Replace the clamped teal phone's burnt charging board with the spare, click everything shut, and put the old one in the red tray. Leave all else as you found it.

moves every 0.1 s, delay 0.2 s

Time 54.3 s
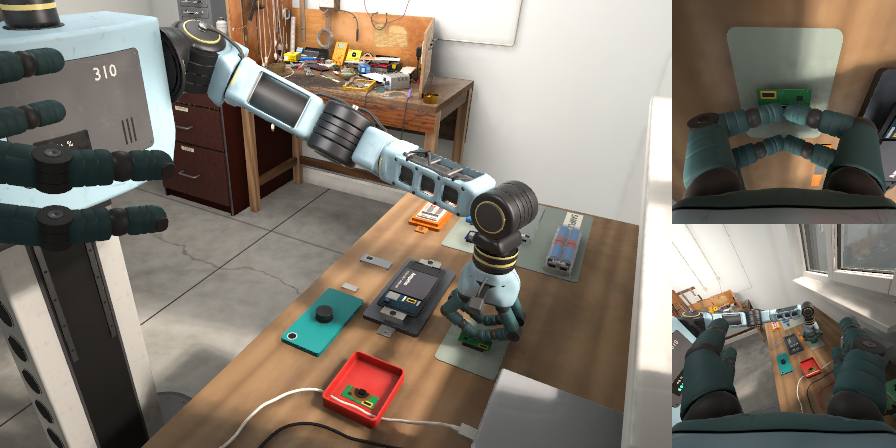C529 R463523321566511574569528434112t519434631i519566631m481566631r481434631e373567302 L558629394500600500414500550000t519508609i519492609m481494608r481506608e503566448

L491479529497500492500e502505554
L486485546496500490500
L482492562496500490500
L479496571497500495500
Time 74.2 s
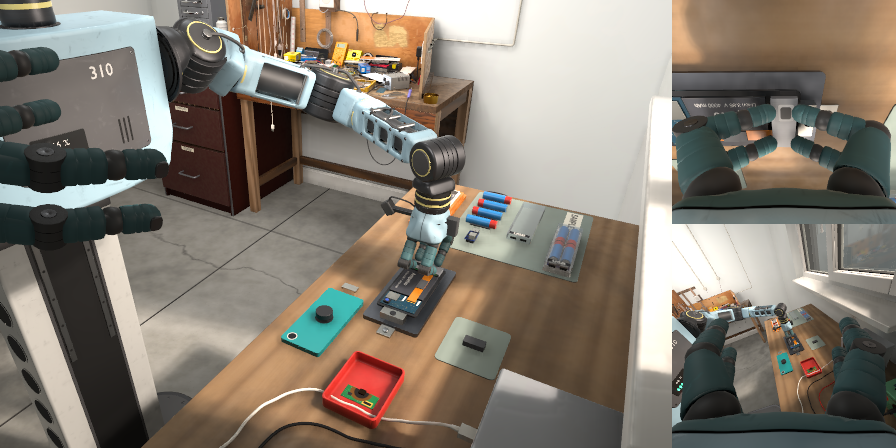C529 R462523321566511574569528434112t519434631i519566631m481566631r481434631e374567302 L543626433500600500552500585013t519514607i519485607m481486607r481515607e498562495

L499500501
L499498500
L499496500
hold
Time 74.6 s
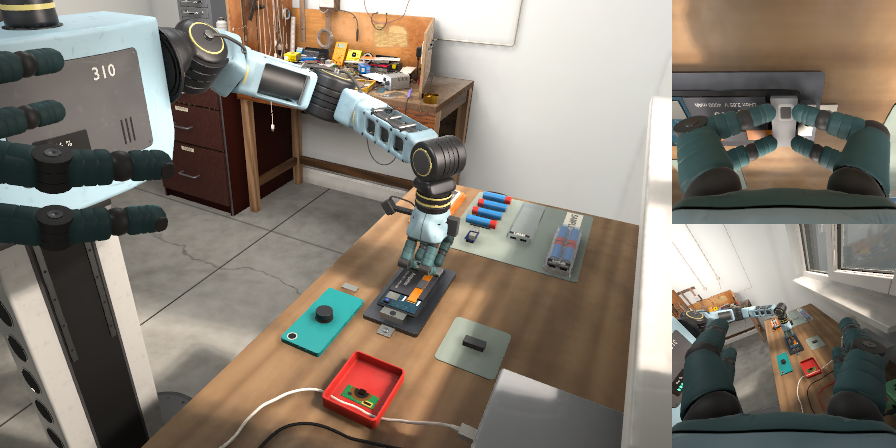C529 R464523321566511574569528434112t519434631i519566631m481566631r481434631e374567302 L543626433500600500552500585013t519514608i519485608m481486608r481515608e498562495

hold
L499497500
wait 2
Lt500498499i500503498r500497498
Lt500501499i500500499m500500499r500500499
Lt500505500i500496500m500495500r500505500
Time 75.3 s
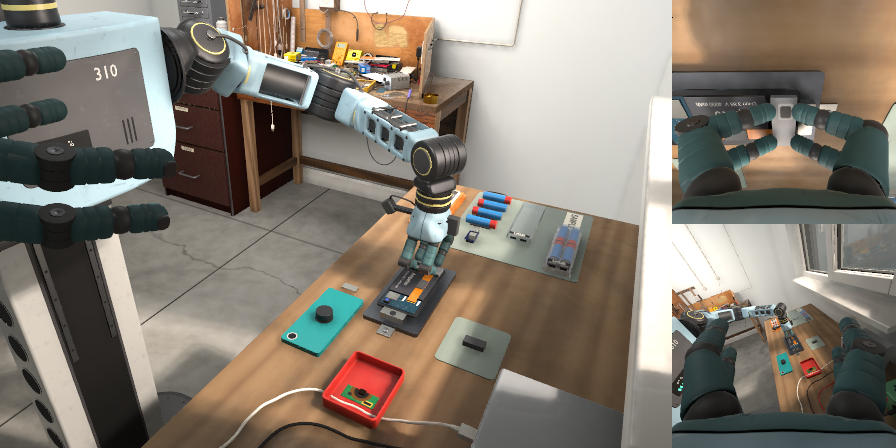C529 R464523322566511574569528433112t519434631i519566631m481566631r481434631e373567302 L543626433500600500552500585013t519514609i519485609m481486609r481515609e498562495

Lt500506500i500494500m500494500r500506500
hold
hold
Lt500501500
hold
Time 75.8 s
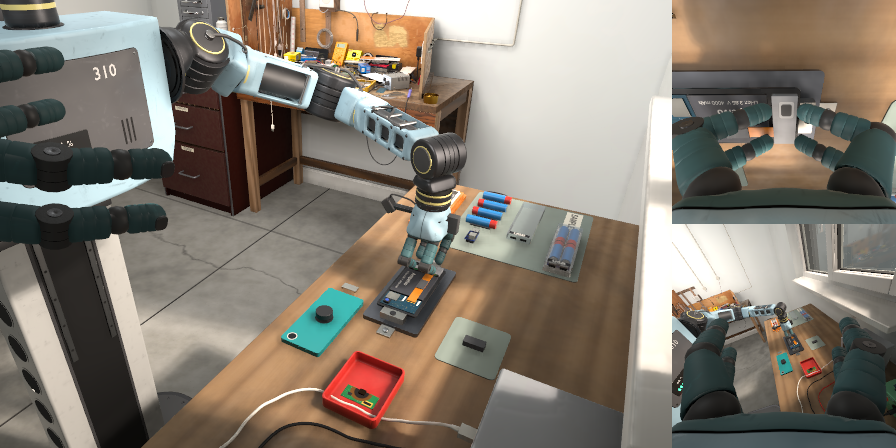C529 R463523322566511574569528433112t519434631i519566631m481566631r481434631e373567302 L543625433500600500552500585023t519520609i519480609m481480609r481520609e498562495

L498497501500499500500
L497493500500497500500
L494490500500492500500
L489488499500485500500
L482489498500475500500e498494507
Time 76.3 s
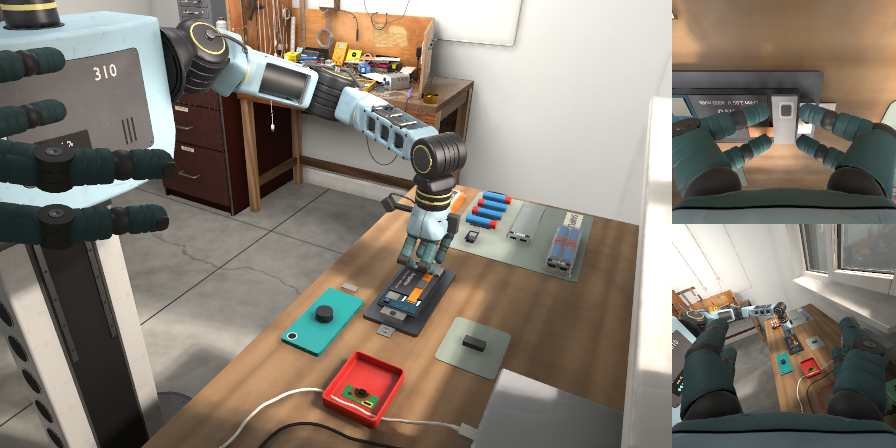C529 R463523322566511574569528434112t519434631i519566631m481566631r481434631e373567302 L542625433500600500551500586025t519520609i519479609m481480609r481521609e498562495

L475493497500465500500e497494509
L470497497500458500500
L468499496500455500500
L467500496500454500500
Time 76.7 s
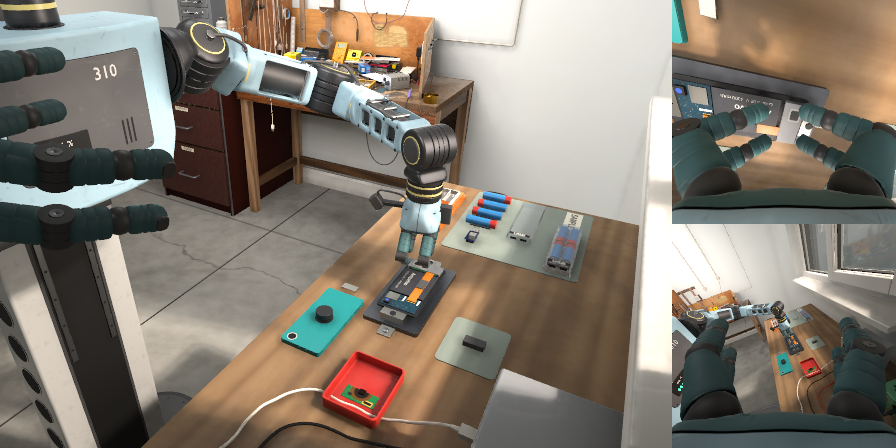C529 R463523322566511574569528434112t519434631i519566631m481566631r481434631e373567302 L536621432500600500521500598025t519520609i519479609m481480609r481521609e497559499

L467500496500453500500
L466500497500453500500
L467499496499453500500
L468500496499455500500
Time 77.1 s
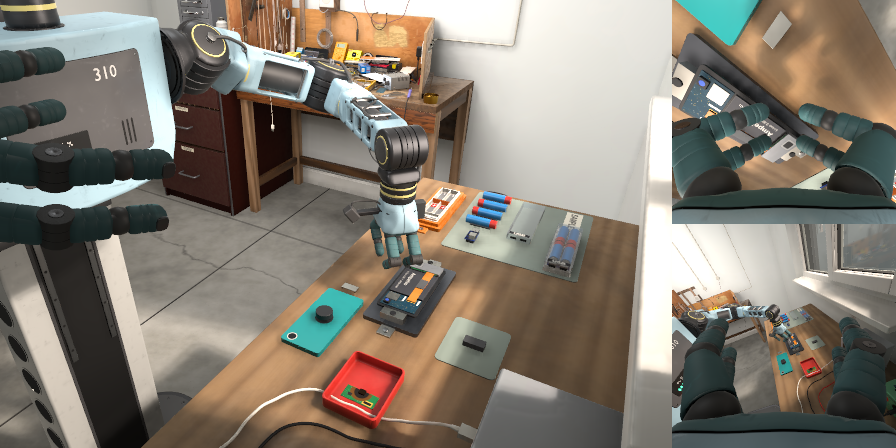C529 R463523322566511574569528434112t519434631i519566631m481566631r481434631e374567302 L526621431500600500473500596025t519520609i519479609m481480609r481521609e495559501

L471501497500459501500
L477505498500467501500
L484512498500477501500
L490516499500486500500
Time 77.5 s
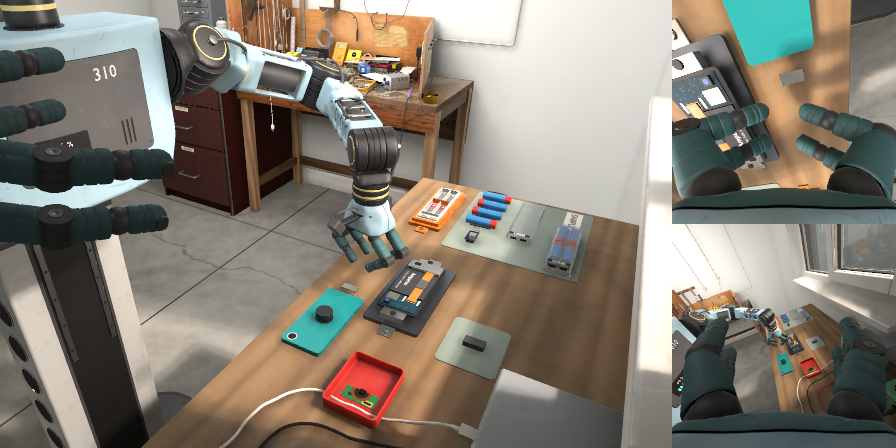C529 R463523322566511574569528434112t519434631i519566631m481566631r481434631e374567302 L514621430500600500424500564025t519520609i519479609m481480609r481521609e493560503

L494515500
L498511501
L499507501
hold
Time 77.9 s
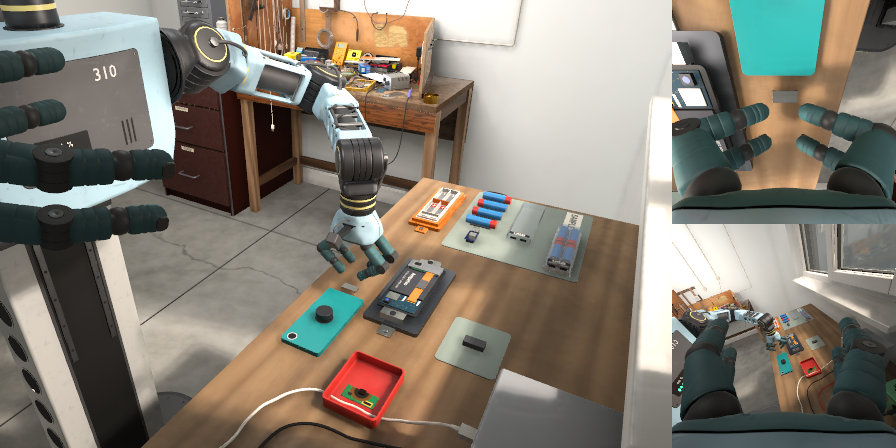C529 R463523321566511574569528434112t519434631i519566631m481566631r481434631e374567302 L511626429500600500414500551025t519520609i519479609m481480609r481521609e493562503

L499501500
hold
hold
L500502501
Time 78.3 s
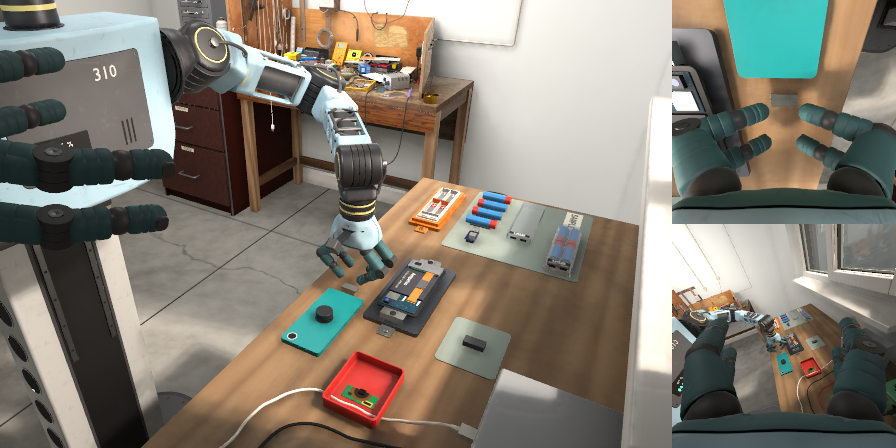C529 R463523322566511574569528433112t519434631i519566631m481566631r481434631e374567302 L511628429500600500414500551025t519520609i519479609m481480609r481521609e493562503

L500504501499499500500
L499508501
L499510501
L499510500500500500500
L499507500
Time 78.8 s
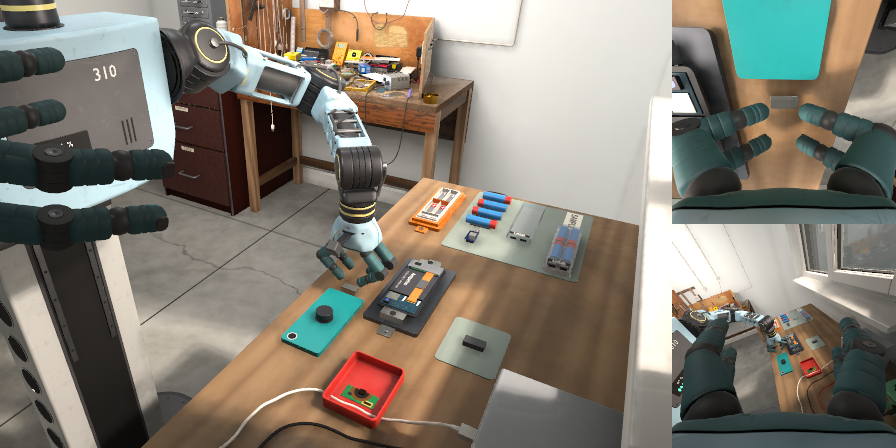C529 R463523322566511574569528433112t519434631i519566631m481566631r481434631e374567302 L511630429500600499413500550025t519520609i519479609m481480609r481521609e492563503

hold
hold
hold
Lt500495500i500505500m500505500r500495500
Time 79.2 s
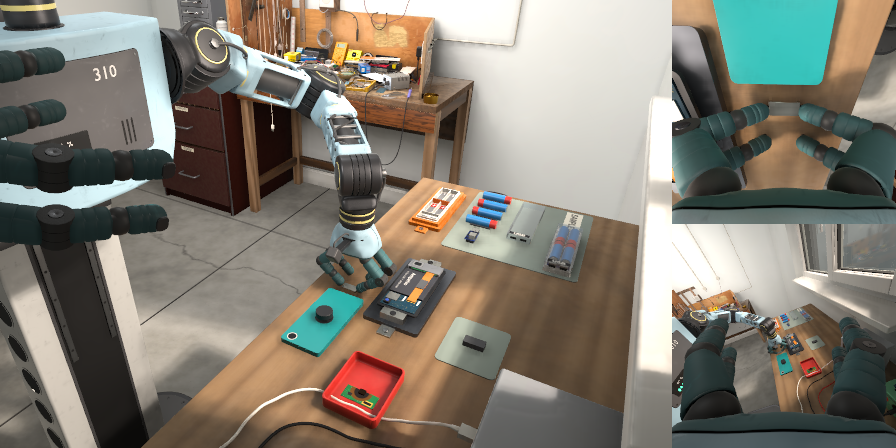C529 R463523322566511574569528433112t519434631i519566631m481566631r481434631e374567302 L511632429500600499413500550025t519520609i519479609m481480609r481521609e492564503

hold
Lt500495500i500505500m500505500r500495500
Lt500501500i500499500m500505500r500495500
Lt500499500i500501500m500501500r500499500
Lt500498499i500504498m500503498r500498498
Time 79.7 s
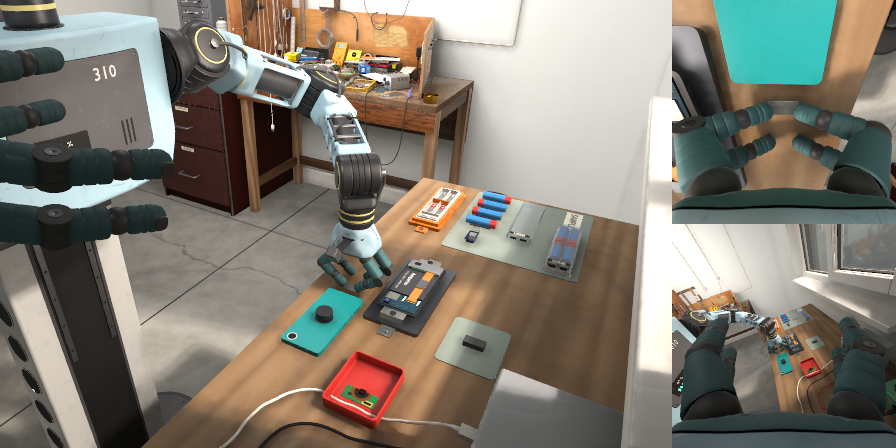C529 R463523321566511574569528433112t519434631i519566631m481566631r481434631e374567302 L511632429500600499413500550017t519516609i519483609m481484609r481516609e492564503

Lt500496499i500505498m500503498r500497498
hold
L500500501
L500498501
L500495501
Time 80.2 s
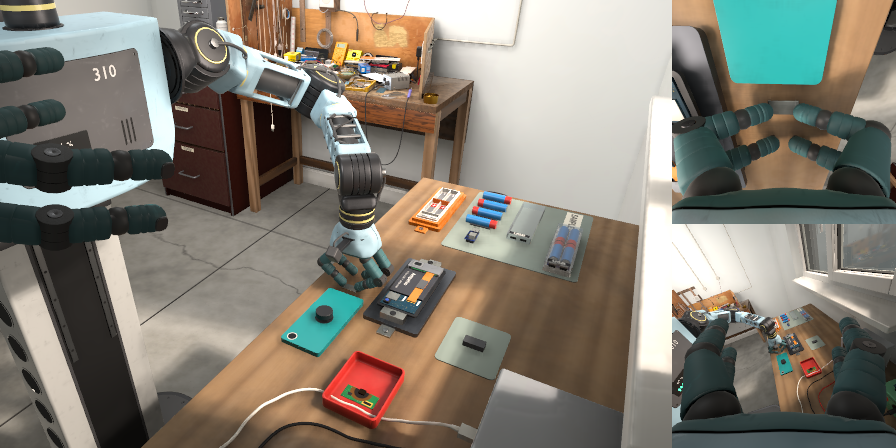C529 R463523321566511574569528434112t519434631i519566631m481566631r481434631e374567302 L511632429500600499413500550017t519516609i519483609m481488607r481512607e492563503

L500488500
L501481499
L507477495
L516477490
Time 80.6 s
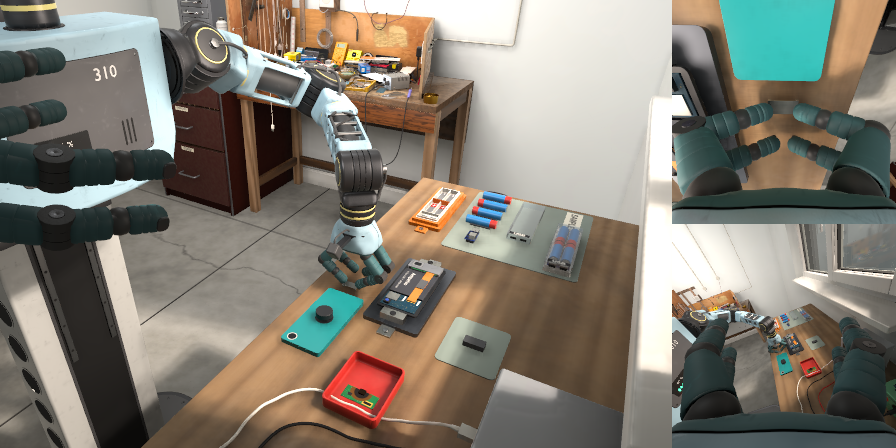C529 R463523322566511574569528434112t519434631i519566631m481566631r481434631e374567302 L511628429500600499413500550017t519516609i519483609m481489607r481512607e492562503

L530484481
L542491473
L548499469
L547502470
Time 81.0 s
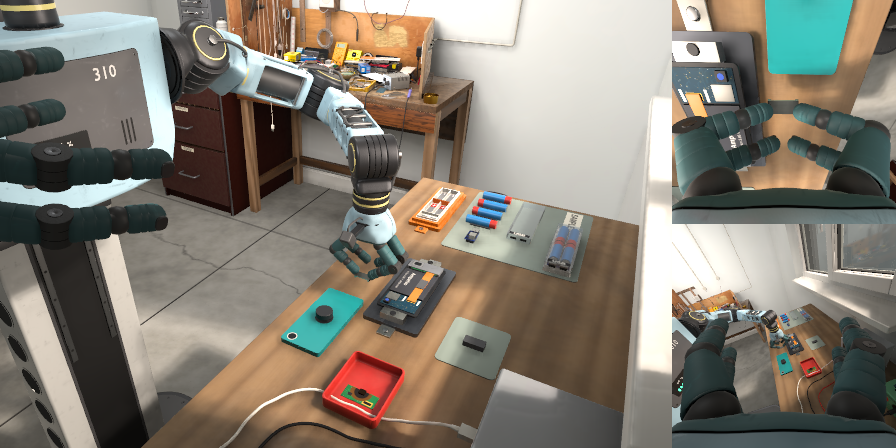C529 R463523322566511574569528433112t519434631i519566631m481566631r481434631e374567302 L518622425500600499414500550017t519516609i519483609m481489607r481512607e495563500

L537504477
L525503484
L513502492
L505502497
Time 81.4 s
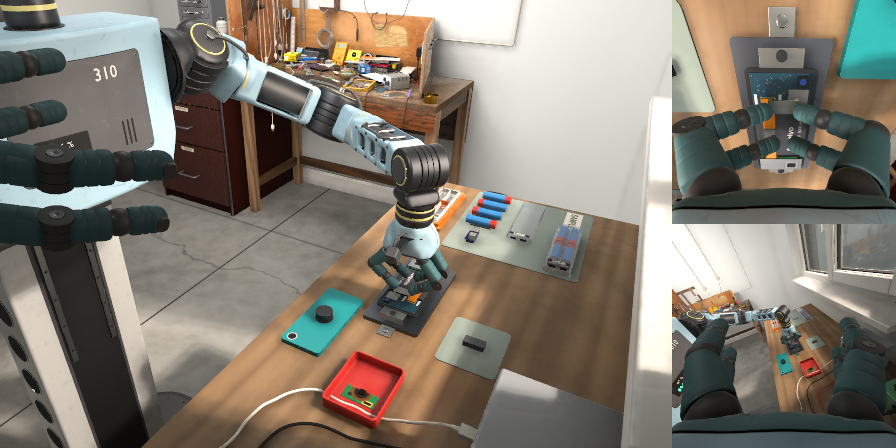C529 R464523321566511574569528433112t519434631i519566631m481566631r481434631e373567302 L533623415499600500413499550017t519516609i519483609m481489607r481511607e500569485

hold
L500501500
hold
hold
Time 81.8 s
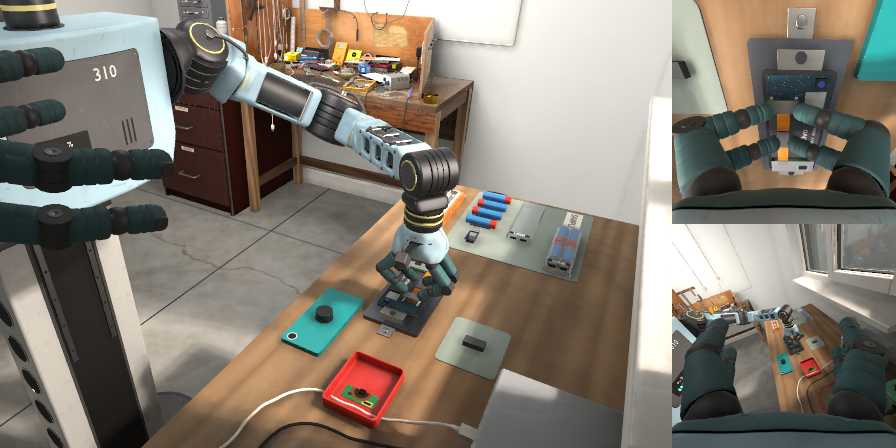C529 R463523322566511574569528433112t519434631i519566631m481566631r481434631e373567302 L535624413500600500414500550017t519516609i519483609m481489607r481511607e500570482

hold
L499500502
L499501503
L499503503
L499504502
L499505501
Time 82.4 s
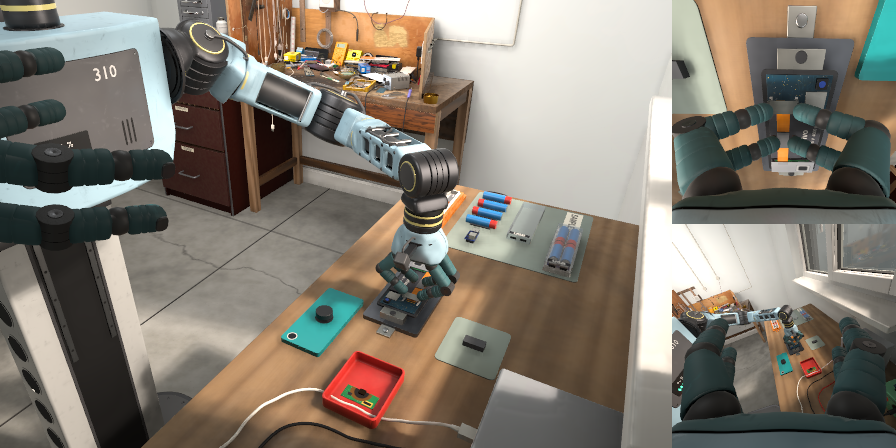C529 R463523321566511574569528434112t519434631i519566631m481566631r481434631e373567302 L535624414500600499414500550017t519516609i519483609m481489607r481511607e500570482

L499505500
L500506500
L500509501
L499512501
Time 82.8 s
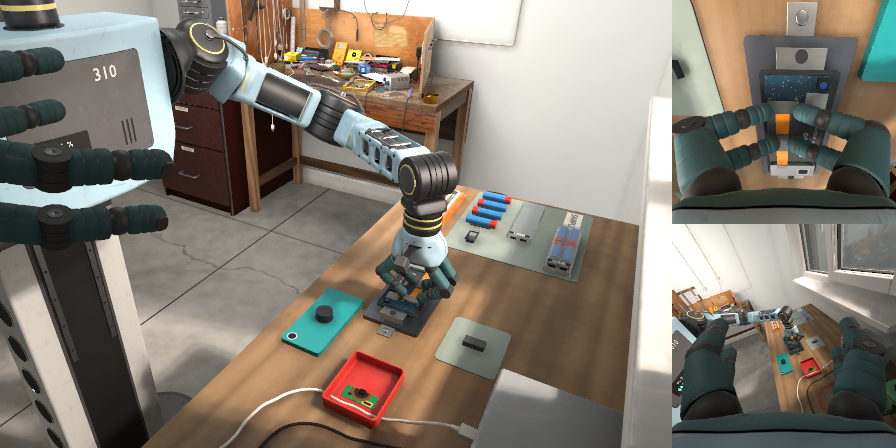C529 R463523322566511574569528433112t519434631i519566631m481566631r481434631e373567302 L535626414500600499414500550017t519516609i519483609m481489607r481511607e500570482

L499514501
L499514501e500501498
L500514501
L500512501
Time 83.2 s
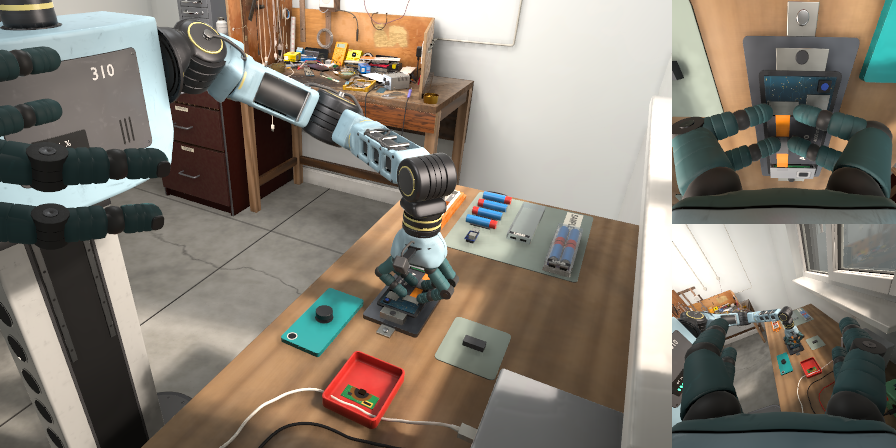C529 R463523322566511574569528434112t519434631i519566631m481566631r481434631e374567302 L535626414500600498414501550017t519516608i519483608m481489606r481511607e500570482

L499510501
L499505501
L499500501
L499497501
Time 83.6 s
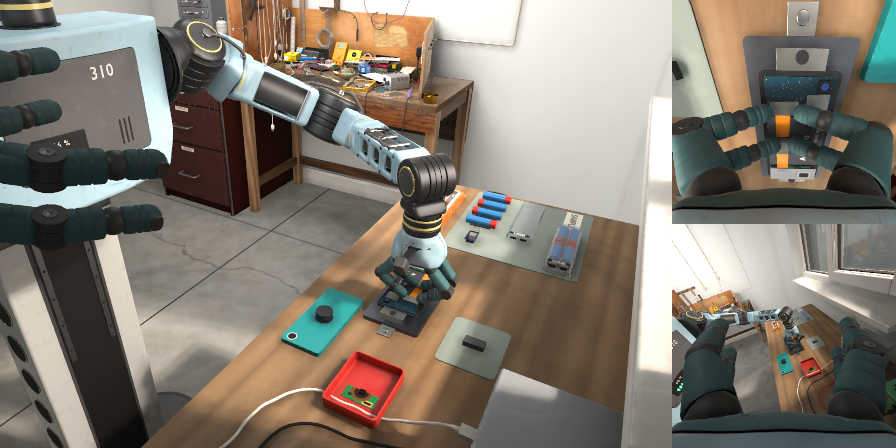C529 R463523321566511574569528434112t519434631i519566631m481566631r481434631e374567302 L535627414500600498414501550017t519516607i519483607m481489605r481511607e500570482

L499496501
L499496501
hold
Lt500496498i500506497m500501500r500499500
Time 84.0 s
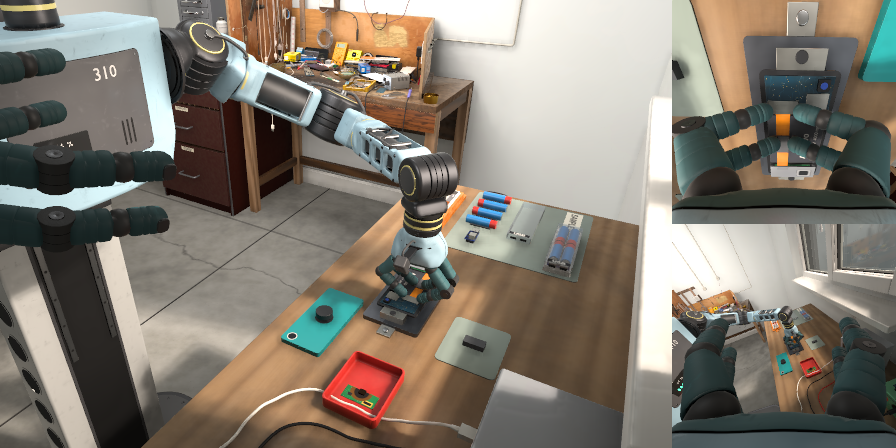C529 R464523321566511574569528433112t519434631i519566631m481566631r481434631e374567302 L535626414500600499414500550017t519516609i519483609m481489607r481511607e500570483

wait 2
Lt500498499i500504498
Lt500500499i500500499m500499500r500501500
Lt500502500i500498500m500497500r500503500
Lt500505500i500495500m500495500r500505500
Lt500511501i500490502m500487502r500513502
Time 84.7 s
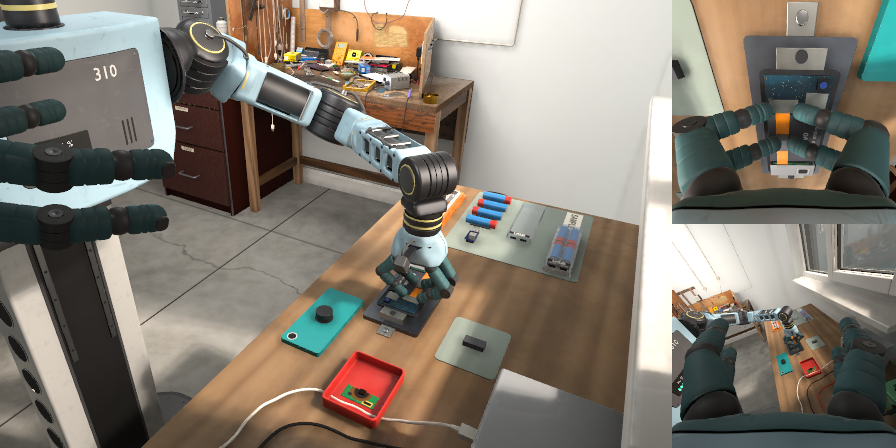C529 R463523321566511574569528433112t519434631i519566631m481566631r481434631e373567302 L535625414500600500414500550017t519515610i519483610m481490607r481511607e500569483

Li500493500m500488502
Lt500506500m500490502r500510502
hold
L499498500499501500500m500497501r500503501
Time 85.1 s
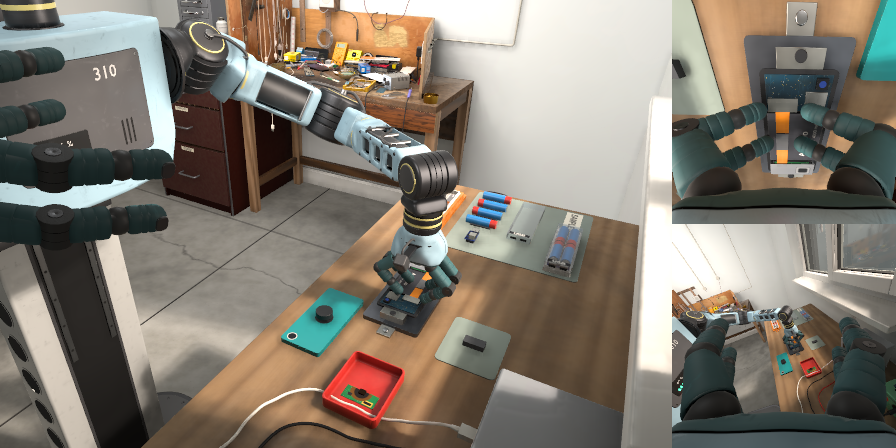C529 R463523321566511574569528434112t519434631i519566631m481566631r481434631e373567302 L535625414500600500413500550034t519525610i519475611m481478608r481522609e500569483

L498494500499503500500
L494490498499508498500m500499501
L488488496499515497500
L481490493498525495500
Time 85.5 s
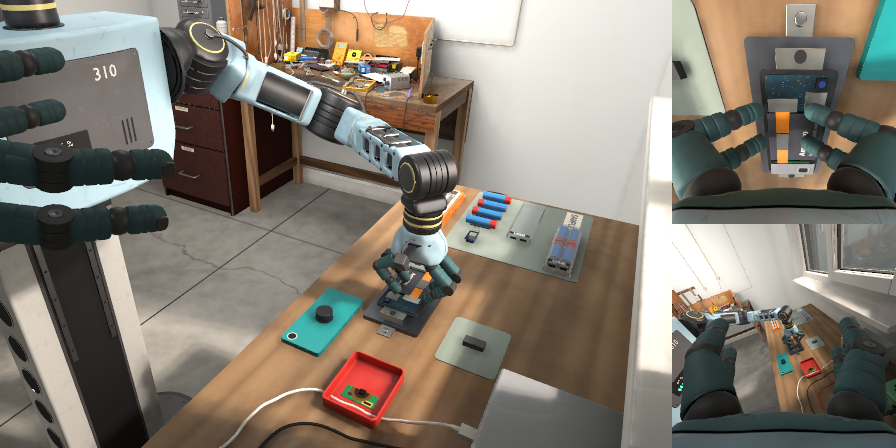C529 R463523321566511574569528434112t519434631i519566631m481566631r481434631e373567302 L535625414500600499414501551035t519526610i519474610m481475609r481525610e500569483

L474494491498534493500
L469497489498541491500
L467499488499544489500
L466500487500545489500
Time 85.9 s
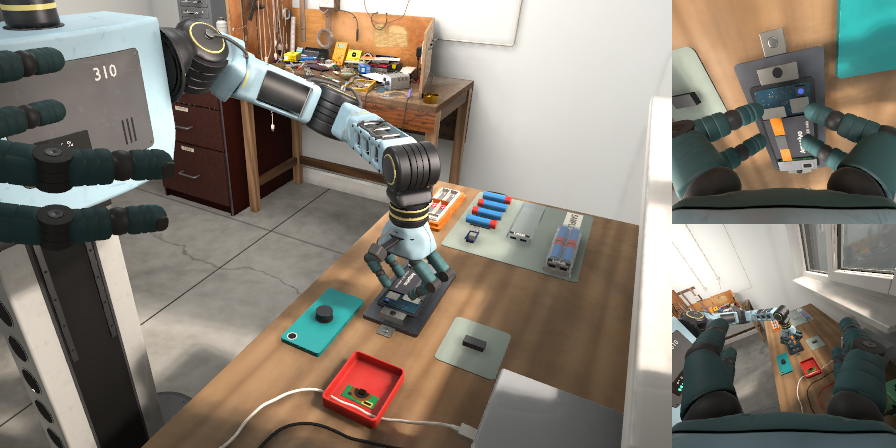C529 R463523321566511574569528434112t519434631i519566631m481566631r481434631e373567302 L528621411506600496435507576035t519526610i519474610m481474610r481525610e500568486

L466500487502545488500
L466500487503545488500
L466500487504545487500
L467500487505542487500
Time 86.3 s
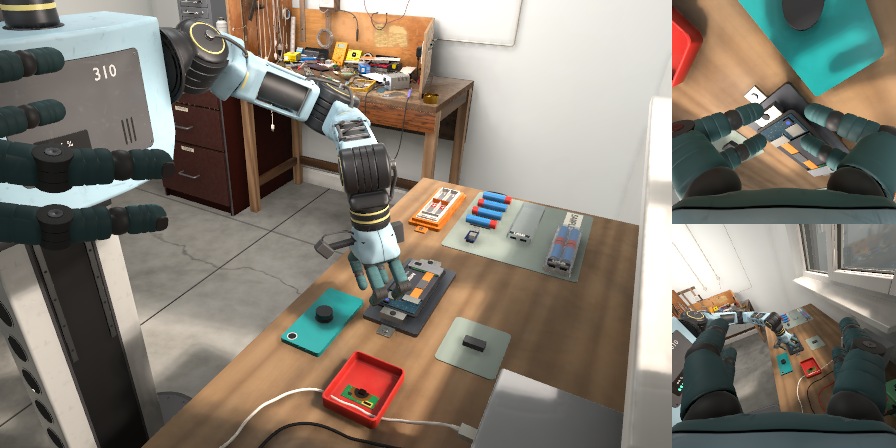C529 R463523321566511574569528434112t519434631i519566631m481566631r481434631e373567302 L517621406517598490485513598035t519526610i519474610m481474610r481525610e499568488

L470501488505538487500
L476502491505531489500
L483502494504522493500
L489502497502513496500
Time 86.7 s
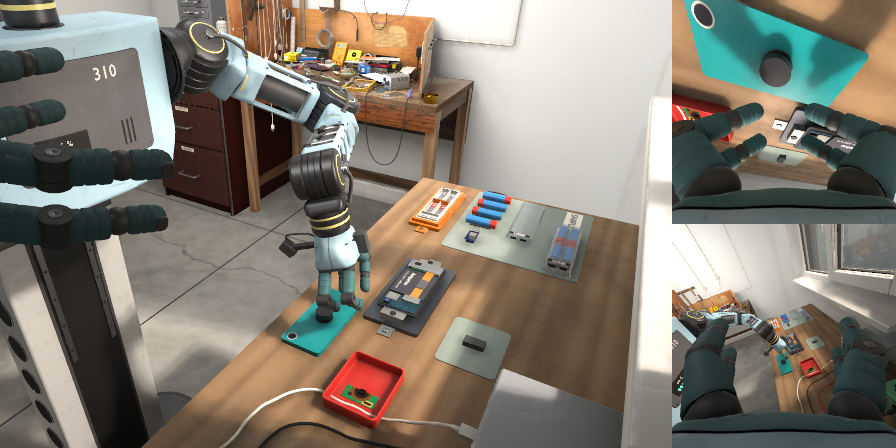C529 R463523321566511574569528434112t519434631i519566631m481566631r481434631e373567302 L508621402526596485531506595035t519526610i519474610m481474610r481525610e499569487

L494502499
L498502500500502499500
hold
hold
